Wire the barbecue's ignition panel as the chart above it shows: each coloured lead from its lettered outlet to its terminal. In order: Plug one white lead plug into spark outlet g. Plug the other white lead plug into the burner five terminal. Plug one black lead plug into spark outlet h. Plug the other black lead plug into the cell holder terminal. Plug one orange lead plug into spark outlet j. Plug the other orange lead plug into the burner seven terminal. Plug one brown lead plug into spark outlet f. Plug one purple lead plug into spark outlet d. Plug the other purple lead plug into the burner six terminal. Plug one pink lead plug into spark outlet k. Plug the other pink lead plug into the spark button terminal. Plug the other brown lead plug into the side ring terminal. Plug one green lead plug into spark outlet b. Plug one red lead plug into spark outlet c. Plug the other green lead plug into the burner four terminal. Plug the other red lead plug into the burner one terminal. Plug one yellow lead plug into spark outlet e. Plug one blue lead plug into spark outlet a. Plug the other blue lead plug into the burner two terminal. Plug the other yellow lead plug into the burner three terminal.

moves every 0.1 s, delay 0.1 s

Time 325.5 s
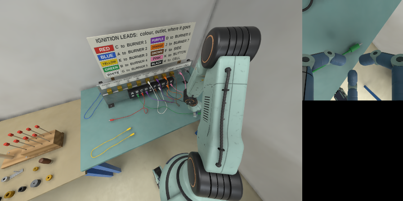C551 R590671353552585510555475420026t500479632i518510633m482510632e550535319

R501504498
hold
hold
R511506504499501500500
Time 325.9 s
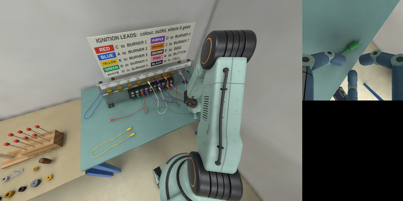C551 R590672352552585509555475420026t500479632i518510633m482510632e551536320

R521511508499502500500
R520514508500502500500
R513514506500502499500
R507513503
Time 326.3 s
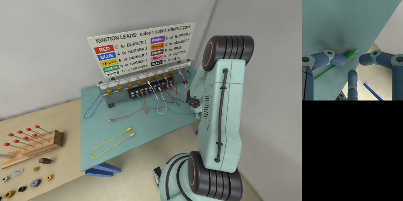C551 R598678355553585506552473419026t500479632i518510633m482510632e555542325

R503511501
R501509501
R501506501i499500500
R500504500t500502499i496498498m503498498
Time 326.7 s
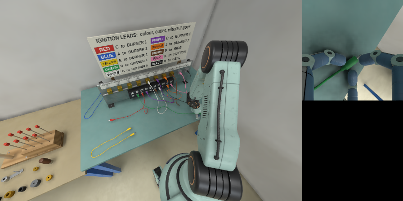C551 R599682355553585506552473419026t500479632i518510633m482510632e557545327

R500503500t500504500i496498500m504498500
R500503500t500504501i496498500
R500503499t500504501i497498501m503498501
Rt500504501i496498501m503497501
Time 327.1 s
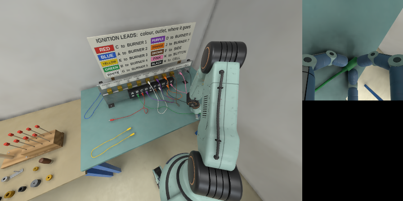C551 R599682356553585507552474419017t500483632i514508632m486509632e557545327

Rt500504500i500500501m503497500
R501500500t500499500m504497500
R501497500t500500499i499499499m501499499
R501493500t500503498i495497497m504497497
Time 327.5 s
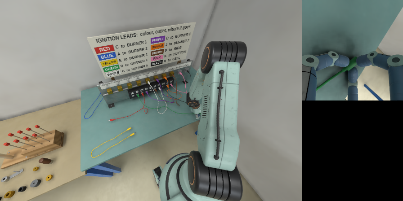C551 R599682355553585506552473419014t500484633i514508633m489507633e557545327

R500489499t500505497i494497496
R499486499t500504498i496498498
R500484500
R500483500t500504498m504496496
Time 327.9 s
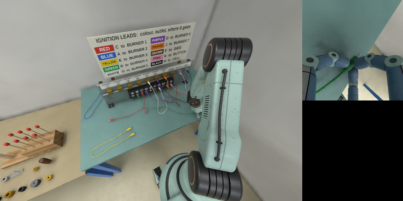C551 R599676355553585506552473419010t500485632i509505630m489508632e556540324

R500484500t500505498i499499500m505495496
R500490500i498499499m506494495
Rt500505497
hold
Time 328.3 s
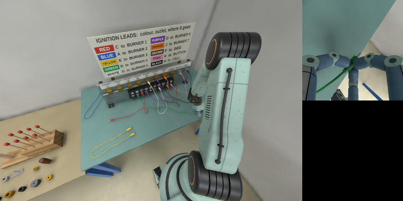C551 R599671355553585506552473419009t500486632i509505630m489508632e555537321

Ri499499500
R500498500
R497489504502499500500
R491477510504497499500m505492494
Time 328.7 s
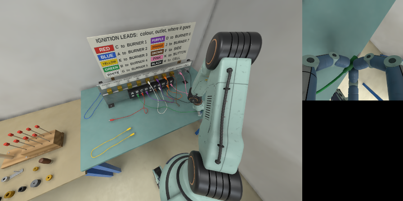C551 R598670356553585507553474419008t500486632i508505630m489508632e555536319

R481464515504490498500
R472456517503484497500
R464457514502479496500
R458461512500476495500t500506496m506491493
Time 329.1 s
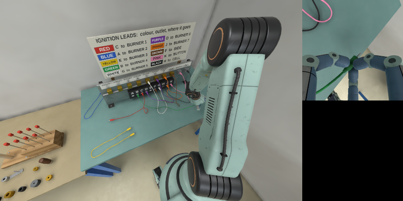C551 R587652363553582523568475431008t500486632i508505630m489508632e547524307

R456467510498475494500i498499500m507491493
R455473507497474493500t500507495i498498499m508490491
R454477505496474493500
R453480504496474493500
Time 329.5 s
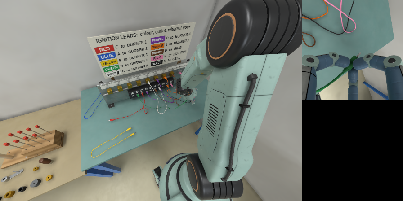C551 R567640367549578540586465463008t500486632i508504629m489507632e539517295

R453484503497474493500i499499500
R453486503497475493500
R452489503496475492500
R452491502496475492500
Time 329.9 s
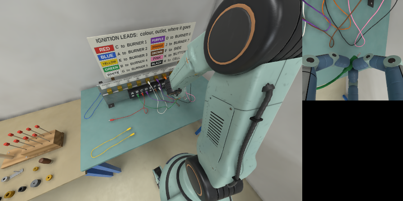C551 R546633369540575553589454499008t500486632i508504629m489508632e535514288

R450493502497475492500
R449494503498474491500i500500501m508489490
R448497504498475491500
R446500505498475490500
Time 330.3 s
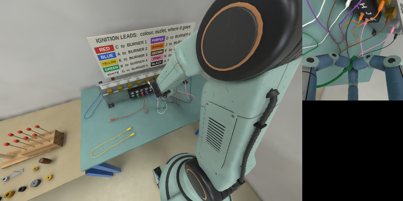C551 R524631370528573563575443533008t500486632i508504629m489507632e530514285

R443503507498475490500
R441506509499477491500
R442509514500481493500
R445513520500484495500
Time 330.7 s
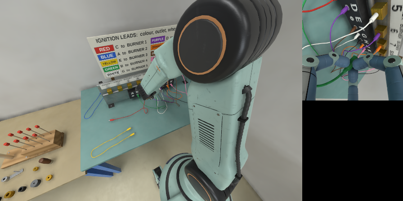C551 R498633375516571569551434555008t500486632i508504629m489507632e521518290

R451517529501490498500
R458520535502496501500i501501502
R472518534503500503500
R485513528
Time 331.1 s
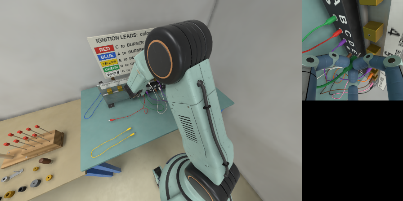C551 R481641387511569571546433558008t500486632i508505630m489507632e510529301

R495507517
R500502506501500501500
Rt500506496i501500502m507490492
Ri502501502m506492494
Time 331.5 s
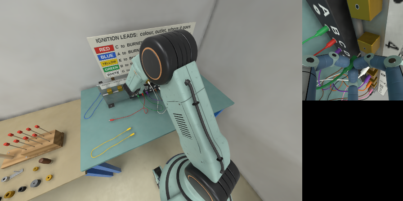C551 R479642392511569572547433557009t500486632i509505631m489507632e508532304

Rm506492493
hold
Ri501500500
hold
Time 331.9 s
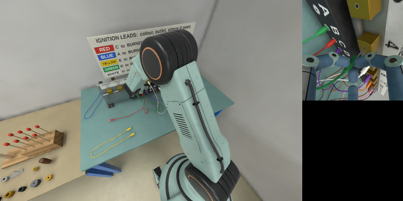C551 R479642392511568572547433557010t500486632i511506632m489507632e508532304

hold
hold
hold
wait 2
R499501503502500500500i499499500
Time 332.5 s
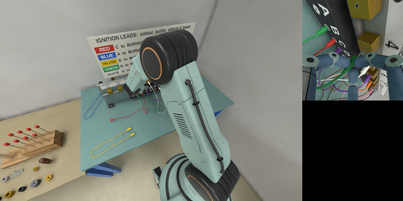C551 R479642392511568572547433557010t500486632i511506632m489507632e508532304

R497501506503499500500
R497501506
R498500505
R499500505
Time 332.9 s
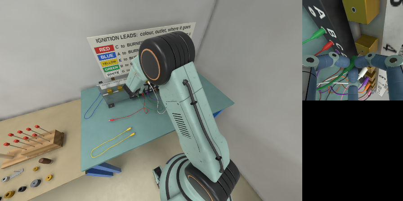C551 R478643394510567574546431556010t500486632i511506632m489507632e507533305

R499500505
R498500504
R498500504
Ri498499499m505492495
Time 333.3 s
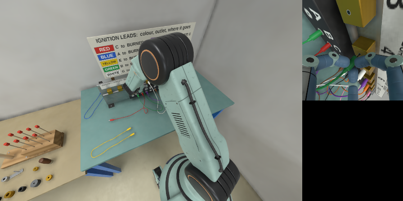C551 R477643396510567574546431556010t500486632i511506632m489507632e507534306

Ri498498499
Rt500507496i497498498m507492494
Ri496497497m508491493
R500500501501500501500t500508495m508491492
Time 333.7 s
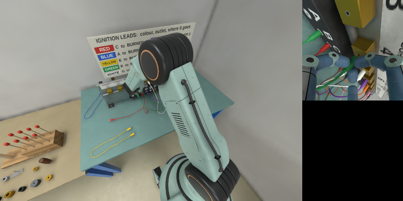C551 R477643396510567574546431556009t500486632i510505631m489507632e507534306

R499500504502499501500
R498500506503498501500t500507496i498499499
R498500506503499501500
R499501504
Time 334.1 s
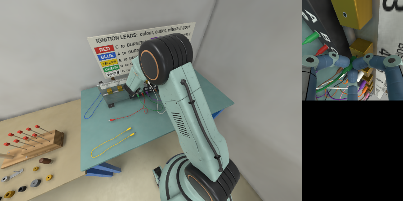C551 R477643398508564576547430554008t500485632i508504629m488506632e507535307

R498500504i500500501
Rt500506497m506493494
R499500503t500502499m503498498
Rt500499500i501501500m499501500
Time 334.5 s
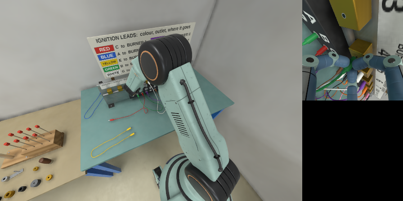C551 R477643398508564577547430554009t500485632i508504629m488506632e507535307

Rt500497500i503502500m498502500
hold
Ri502501500
R500500499
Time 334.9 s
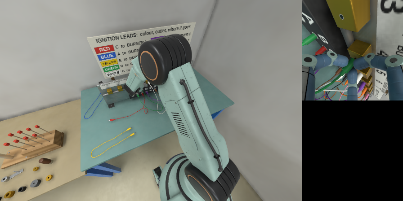C551 R477643398508564577547430554014t500482632i510505629m486508632e507535307

hold
R501500498501499500500i502501501
R503500496505496502500
R504500494510493505500
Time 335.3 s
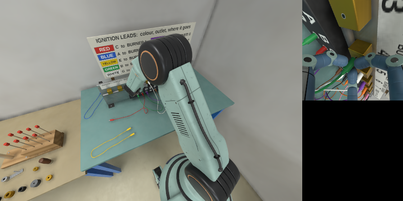C551 R477643398505561579546429552015t500482632i511506629m486508632e507535307

R504501493512492507500i502501501
R503501493513491507500
R503502493513491507500i501501501
R502502494512491507500i502501501m499501500
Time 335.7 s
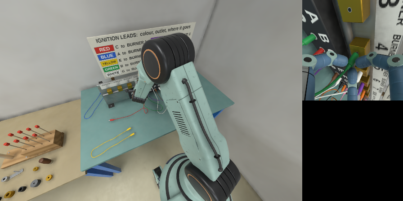C551 R478642395489545588548424545016t500482632i513507630m486508632e509535309

R500501496508494505500i502501502
R500500498
hold
Ri501501501
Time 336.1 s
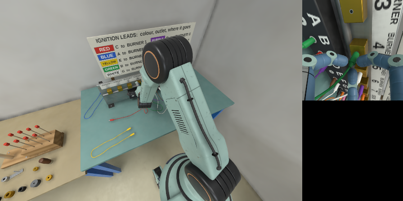C551 R478642394482538591549423542018t500482632i515508632m485509632e509537311

Rt500505500i496498500m504498500
Ri496498500
Rt500505500i496498500
Rt500504500i496498500m504498500
R500500501t500504500i496498500m504498500
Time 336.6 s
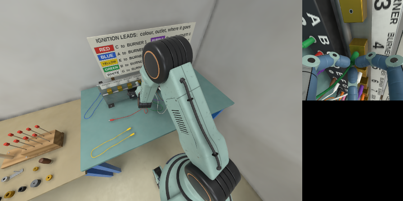C551 R478642394482538591549423542010t500488632i511506632m488507632e509537311

R499500502t500504500i496498500m504498500
R499500503t500499500i496498500m500500501
R498499504t500499500i496498500m499500500
R498499505t500503498i497498497m504497497
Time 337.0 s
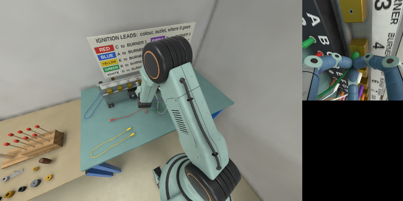C551 R478642394482539591549423542004t500489633i507504633m490506633e509537311

R498499506t500505498i497498497m506497497
R497499508
R497500509m506497497
R496500509
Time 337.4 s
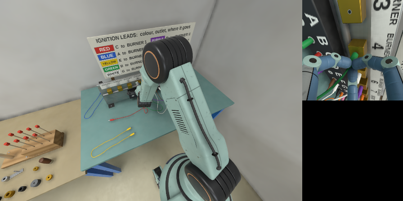C551 R477642395482539591549423542004t500489632i506504632m489506633e509537312

R496500509
R497499509t500505498i496497497m507496496
Rt500506497m508495495
Ri495497496m509495495
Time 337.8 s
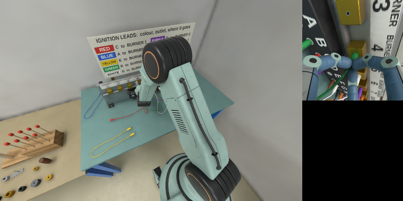C551 R477642396482539590548424542004t500489632i506504631m489506632e509538312

R497500509
hold
R497500508t500505498i496498497m507496496
R499500505t500502499i499499499m503499499
R501500501t500499500i501501500m499500500
R501500499t500496500i503502500m497502500
R501500498t500499500i501501500m499501500
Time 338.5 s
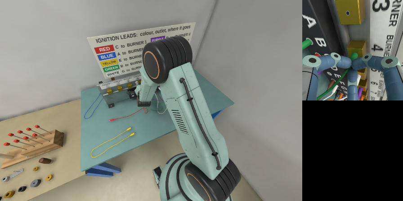C551 R477642396482539591549423542005t500488632i506504631m489506632e509537311

R501498496t500497500i505503500m497502500
R501495493t500495500i508505501m496503500
R503490488t500493500i510505501m494503500
R504486480499499500500t500494501
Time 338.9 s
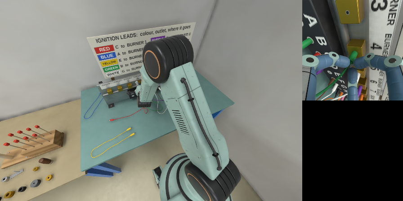C551 R478640393482538591549423542016t500483632i512507631m485509632e510535309

R504482466497497498500t500497501i504502501
R502481453495494494500
R492486451491490489500
R482494456487487486500
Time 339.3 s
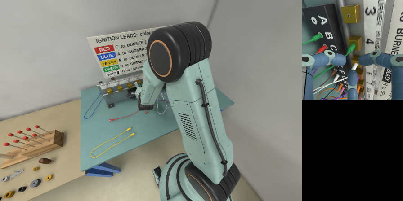C551 R479633377479545587541423549025t500479633i518510632m482510632e515523295

R474502464485485485500
R470507470484483486500
R468510475484481487500
R468513478484480489500
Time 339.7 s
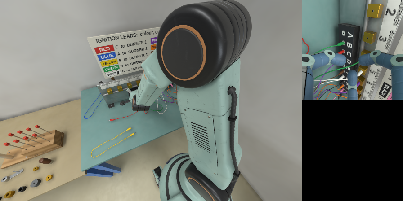C551 R467635362473567569511431571025t500479633i518510632m481510632e517518287

R468517480483479492500
R469518482483479494500
R473516487487482497500
R478513491490486499500
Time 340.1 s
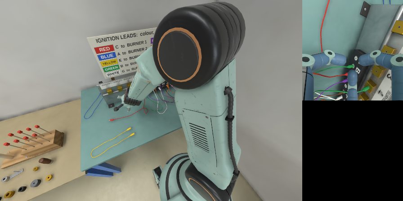C551 R454643352465583543481449584025t500479633i518510632m481510632e514521290

R481511493491488501500
R479513493491487502500
R472520493490483504500
R467528493488480506500
